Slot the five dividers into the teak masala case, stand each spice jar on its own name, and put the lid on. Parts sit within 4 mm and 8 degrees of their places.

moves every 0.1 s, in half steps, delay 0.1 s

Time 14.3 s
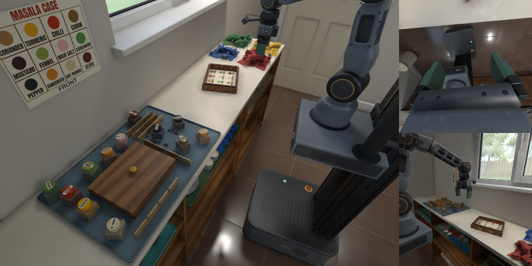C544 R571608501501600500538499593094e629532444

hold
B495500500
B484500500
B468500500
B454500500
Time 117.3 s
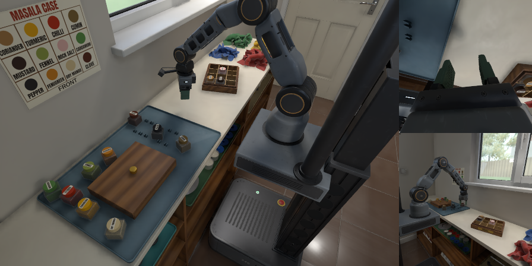C544 R483651469497600500487499599051e543547439

R431508388499518498500
R433510390499518498500
R434514395499516498500
R438518400499514498500
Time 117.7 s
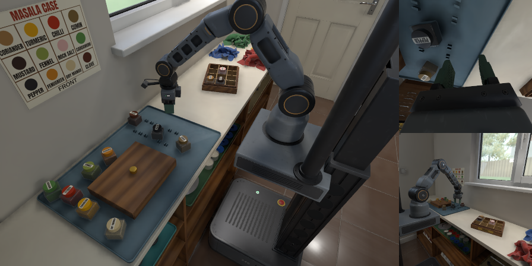C544 R467654443499600501502499600051e532551427

R450522418499510498500
R461522437498508499500
R475518462
R485514479
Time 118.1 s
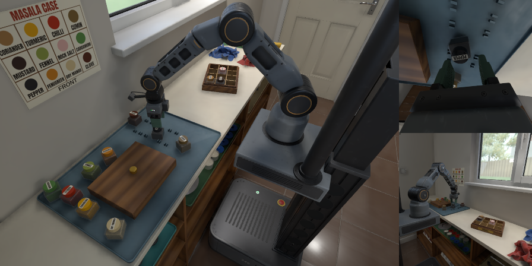C544 R459658429500600500508500600051e526556421

hold
R498502499500500500500
hold
hold
R500506500
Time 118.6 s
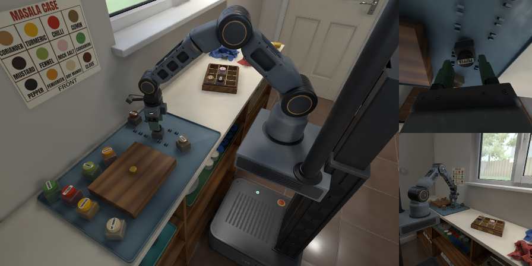C544 R458659428500600500508500600051e525557421

R500514500500500500496
R500522500
R500526500500500500494
R499522502
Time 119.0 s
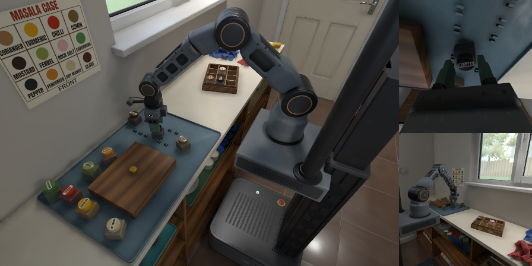C544 R458663428500600500508500600045e523559421

R499516502
hold
R502504501500500500481
hold
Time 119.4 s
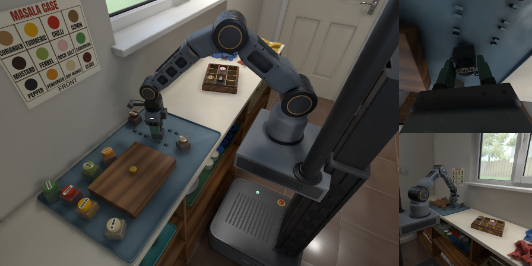C544 R458665428500600500508500600037e523560421

R500500500
hold
R500498500
R500490500
R500478500
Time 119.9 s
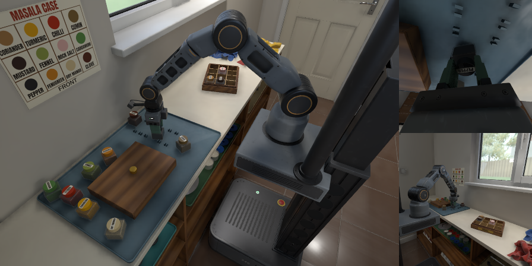C544 R458665428500600500508500600035e523560421

R500458500
R503442503500502500500
R509432511500510500500
R520436524500522500500
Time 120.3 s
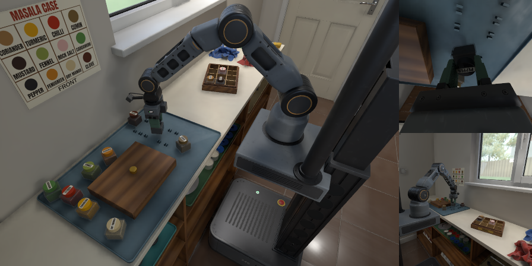C544 R459655429500600500509500600035e526556421

R538450544500542500500
R554466560501560498500
R567480574501572498500
R573488582500578500500
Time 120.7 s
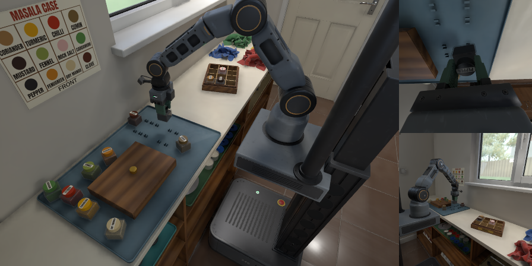C544 R467646438500600500542500591035e535549424

R574490585500582500500
R574492585500582500500
R574494585501582498500
R576496585501582498500
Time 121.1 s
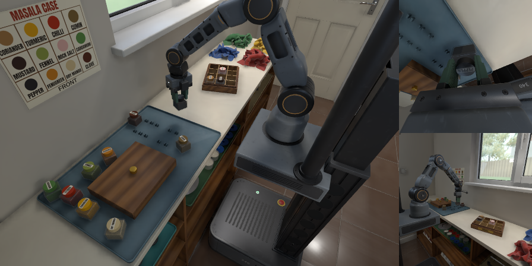C544 R483644456500600500585500552035e544543430

R576496585501582498500
R574498585500582500500
R574500585500584500500
R574500585501584498500
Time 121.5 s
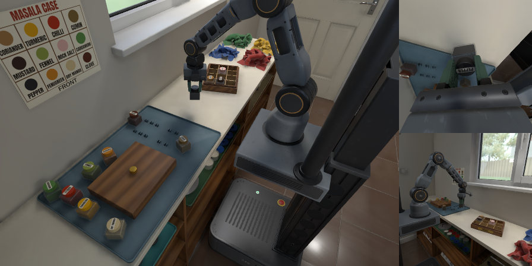C544 R501644475500600499599500486035e554540437

R574498587501582498500
R574500587502582499500
R576502587502582499500
R576504587502582501500
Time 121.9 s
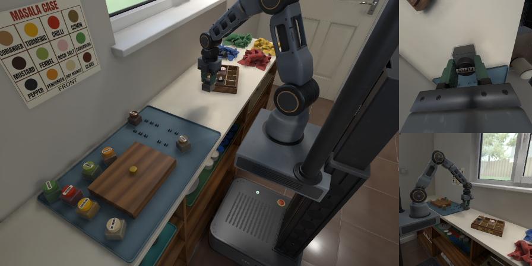C544 R515644491500600500579500438035e558540441

R574506587500582500500
R574508587501582498500
R574508587501582498500
R573510582500578500500
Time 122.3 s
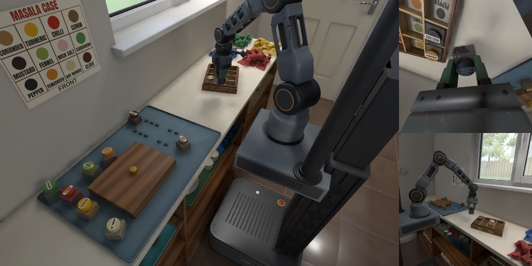C544 R530645509500600500530500405035e563542449

R565512574502564501500
R551512562502550499500
R534510543501530498500
R520510524501514498500
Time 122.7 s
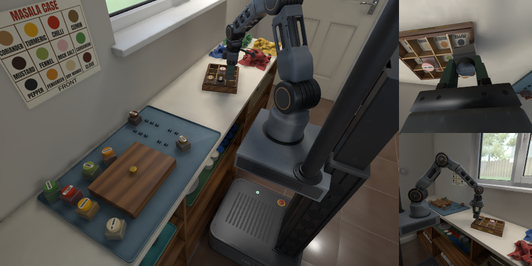C544 R543647523500600500485500401035e567547459

R509506511
R503502505500502500500
hold
hold
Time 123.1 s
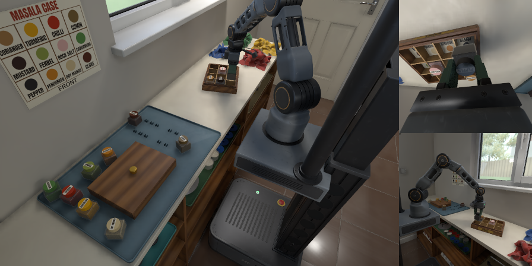C544 R545648525500600500483500401035e567548461

R501506498
R501514498
R500526500
R500534500
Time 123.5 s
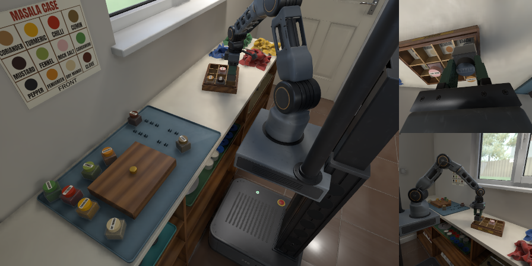C544 R545650525500600500483500401035e567548461

R500538500
R500538500
R500538500
R500536500
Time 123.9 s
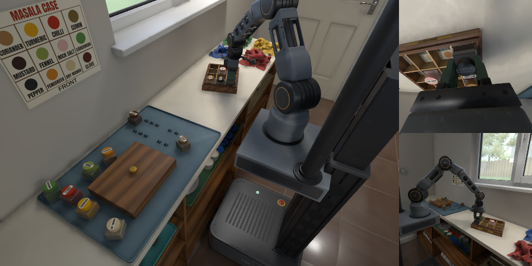C544 R545659525500600500483500401035e566552465

R501530498
R500520500
R500510500
R500504500500500500510
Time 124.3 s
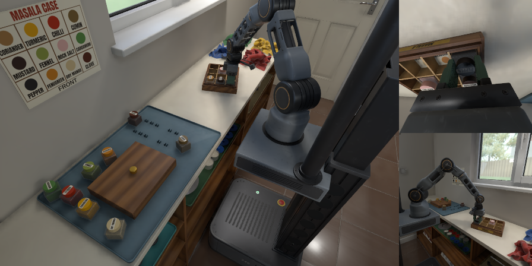C544 R545664525500600500483500401035e565555468

R500500500500500500508
hold
hold
R500500500
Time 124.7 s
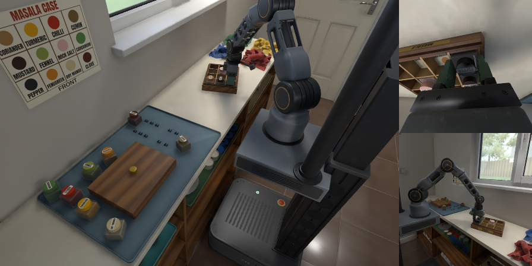C544 R545664524500600500483500401045e565555468

hold
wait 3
R500494500
R500486500
R499474498
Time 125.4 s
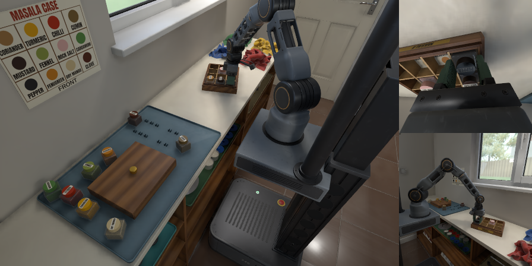C544 R545663525500600500483500401043e565555467

R494464492501496498500
R479460480501484498500
R463464463501472498500
R442472440501458498500
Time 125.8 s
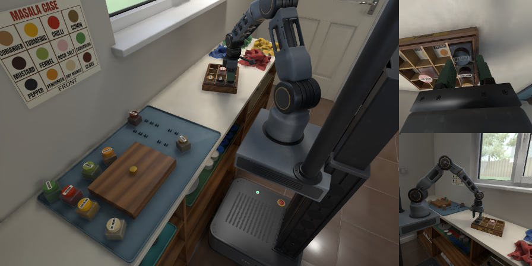C544 R542656522501600500490500400043e565551463

R426482422499446496503
R413488410499438496500
R408492404501434496500
R406492404501432496500
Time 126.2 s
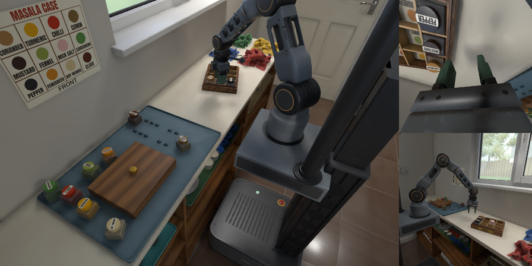C544 R526652505504600501530500405046e560546454

R406492404501432496500
R406494404503432497500
R406496404503430497500
R404498403503430497503
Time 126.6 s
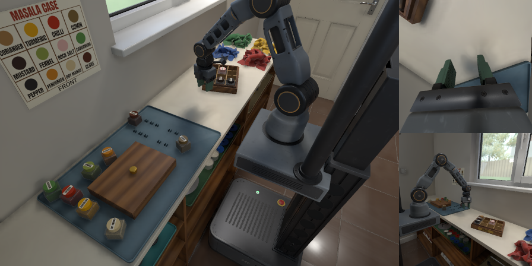C544 R507651485505600506572500430046e552543443

R404500405502432499500
R404502403502432499500
R404500403504432499500
R402500403504432501500
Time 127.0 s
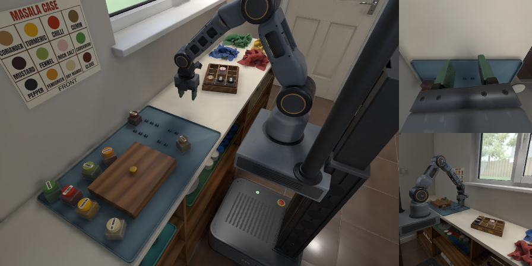C544 R484651463503599512598500480049e542545432

R402500404504432501500
R402500404504430501500
R402500403504430501500
R402502403503432503503
